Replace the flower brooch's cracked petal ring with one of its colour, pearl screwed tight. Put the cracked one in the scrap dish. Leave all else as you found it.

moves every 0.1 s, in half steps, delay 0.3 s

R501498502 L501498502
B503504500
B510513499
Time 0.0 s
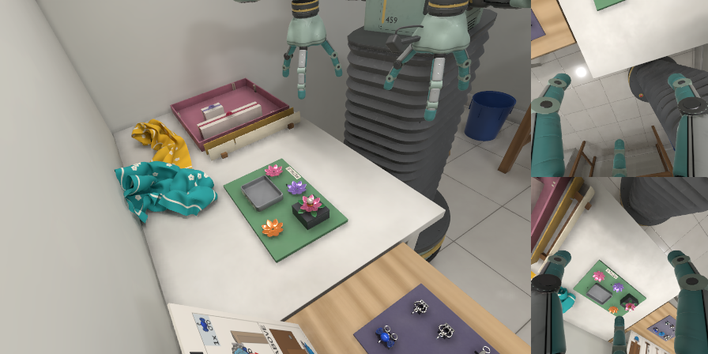C541 R516582433500600500567500426142t500418647i571541647m429541647e483532495 L571579390500600500433500574142t500582647i571459647m429459647e632534358

B520525498
R502500490 L502502490 B528536497
B532543497
B533544497
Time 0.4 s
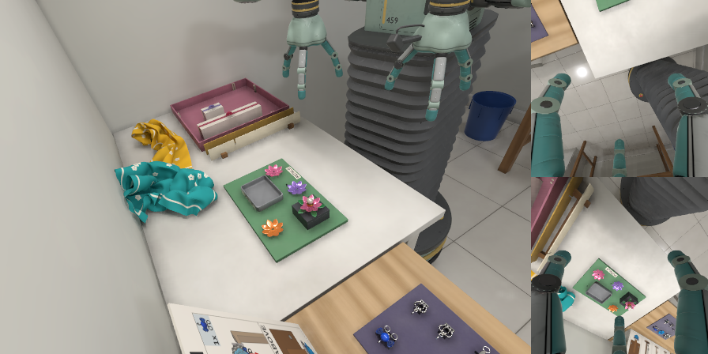C541 R516581431500600499567499425142t500418647i571541647m429541647e483532492 L570578387500600499433500574142t500582647i571459647m429459647e632534356

B531539497
B524531498
B515519499
hold
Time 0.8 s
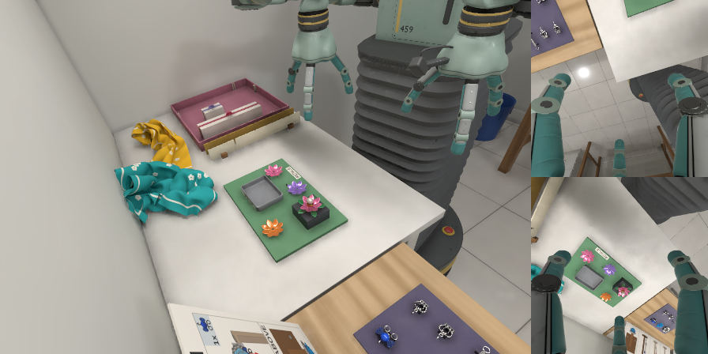C541 R517582406500600501566500425142t500418647i571541647m429541647e485532471 L571579361500600501434499575142t500582647i571459647m429459647e633534334

hold
hold
hold
hold
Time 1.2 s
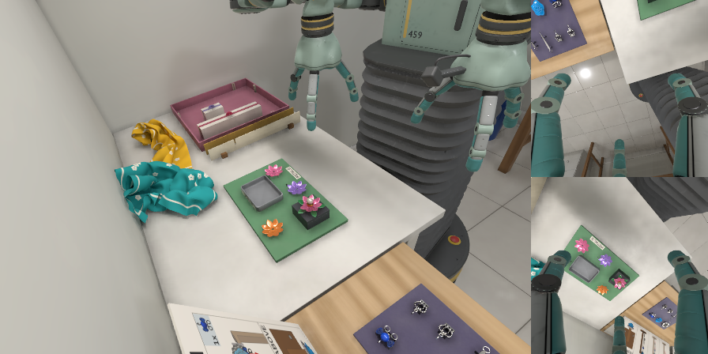C541 R517582399500600500566500425142t500418647i571541647m429541647e485532462 L571579354500600500434500575142t500582647i571459647m429459647e632533323

hold
hold
hold
hold
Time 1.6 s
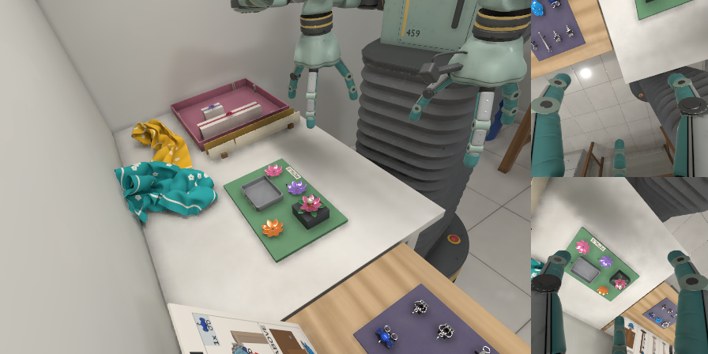C541 R517582399500600500566500425142t500418647i571541647m429541647e485532461 L571579355500600500434500575142t500582647i571459647m429459647e632534323

hold
hold
hold
R470506516500498500500 L473508508500520500500t500498500i498501500m502501500
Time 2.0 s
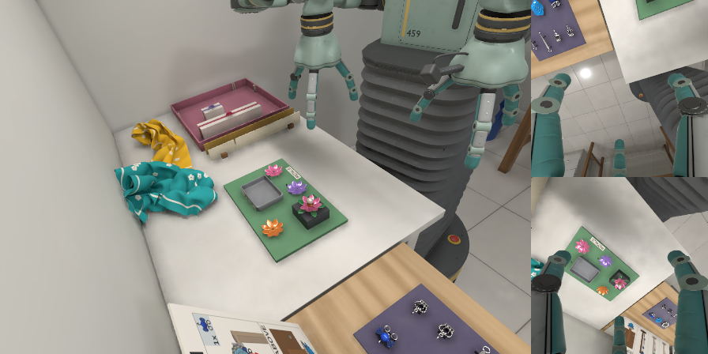C541 R517582399500600500566500425142t500418647i571541647m429541647e485532461 L572579355500600500434500575142t500582647i571459647m429459647e632534323

R439516530 L441518515500542500500t500490500i491505500m509505500
R408524545500496500500 L409528523500564500500t500488500i490506500m510506500
R394528552 L391534527500576500500t500489500i490506500m510506500
R388530554500496500500 L383536528498582501500t500493500i491505500m509505500
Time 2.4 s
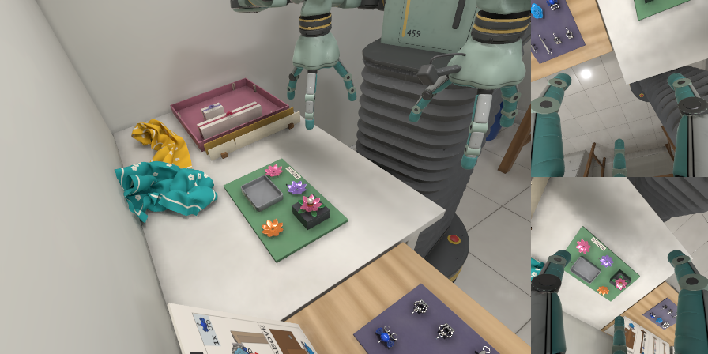C541 R515582400500600500566500425142t500418647i571541647m429541647e485532462 L570579355500600500438499578142t500581647i570460647m430460647e632534323

R392530553500496500500 L382538526498584501500t500494500i490506500m510506500
R401528548498494501500 L382538526499584503500t500495500i490506500m510506500
R412524544 L384538525501584502500t500494500i490506500m510506500
R424518536 L384538525501584502500t500493500i490506500m510506500
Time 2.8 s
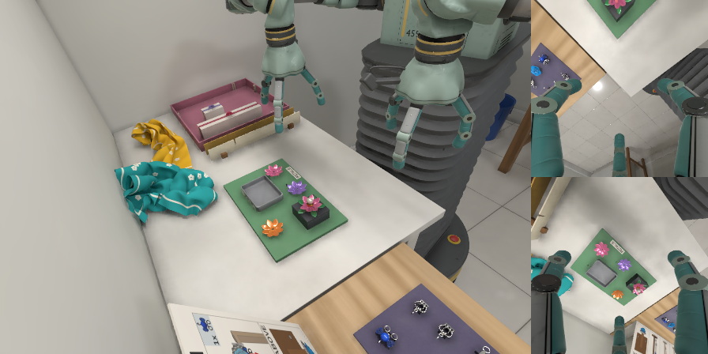C541 R498587408501600500568500426142t500418647i571541647m429541647e481535474 L552585359501600500476500597116t500567647i557467647m443467647e616534326

R435516531501498502500 L382538526501584502500t500492500i490506500m510506500
R450512525501498502500 L382538526499584503500t500492500i490506500m510506500
R464508518 L384540525499582503500t500492500i490506500m510506500
R481502511 L396546522499572503500t500491500i489506500m511506500e406530568
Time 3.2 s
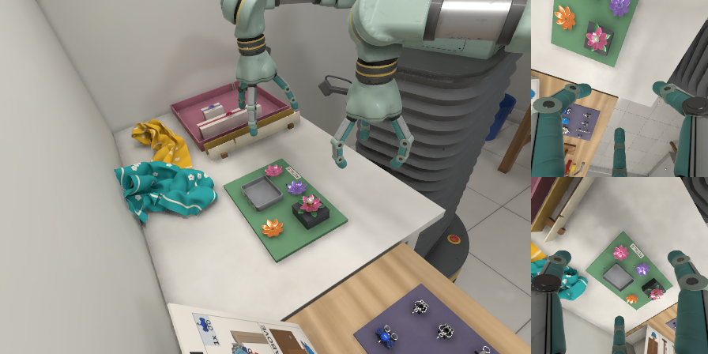C541 R483591415501600499569499428142t500418647i571541647m429541647e479537485 L532592363501600501523499597092t500559647i545474647m455474647e598534333

R494500505 L410552518499560503500t500492500i489506500m511506500
L440560513499538503500t500489500i489506500m511506500
L464562507499520503500t500488500i489506500m511506500
L486554504t500488500i490505500m510506500
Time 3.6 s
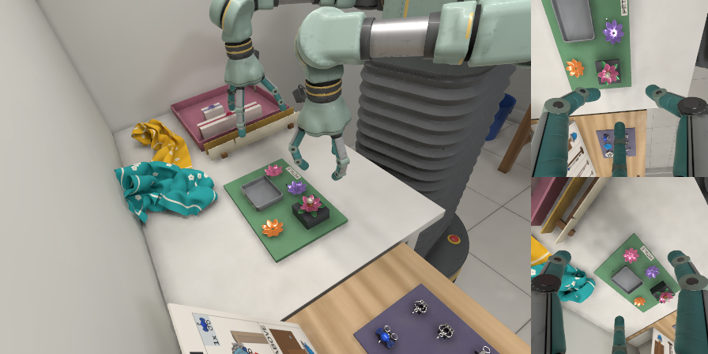C541 R477593418500600500570500429142t500418647i571541647m429541647e478537488 L513599367501600500563499578067t500549647i533481647m467481647e582536344

L496540500t500487500i495503500m505503500
L503524501t500487499i496502499m504502499
L503512501t500495499i497502499m503502499
Lt500492497i487508494m513507494
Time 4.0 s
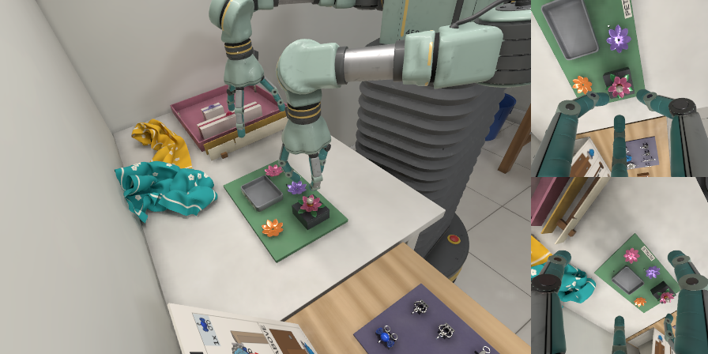C541 R477593418500600500570500429142t500418647i571541647m429541647e478538488 L507609369500600500572500569039t500535647i521488647m479488647e575542350

Lt500497500i500501500m501500500
Lt500497501i502499501m498499501
Lt500498502
Lt500491496i489506494m510506494
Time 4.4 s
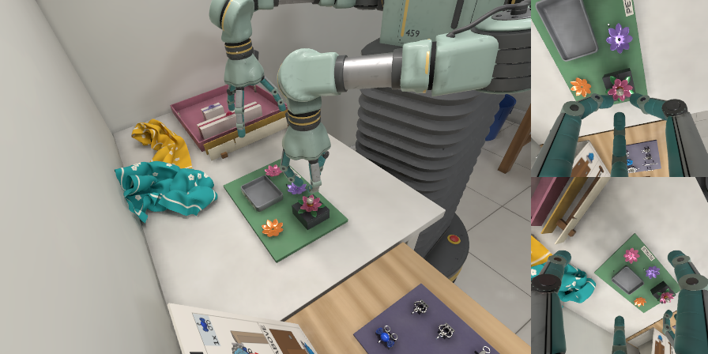C541 R477593418500600500570500429142t500418647i571541647m429541647e478537488 L506612369500600500572500569020t500524645i513492644m487492644e574545350

Lt500499500i501499500m498499500
Li503498501m497498501
hold
hold
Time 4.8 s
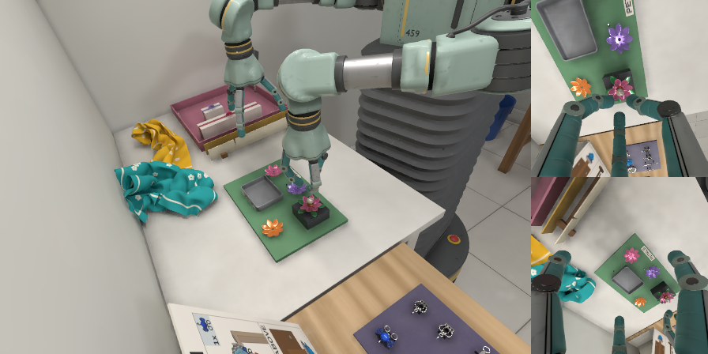C541 R477593418500600500570500429142t500418647i571541647m429541647e478538489 L506612369500600500572500569014t500518645i512493644m488493644e574545350

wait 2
R504494500 L506496499
R506494499
hold
L504496500
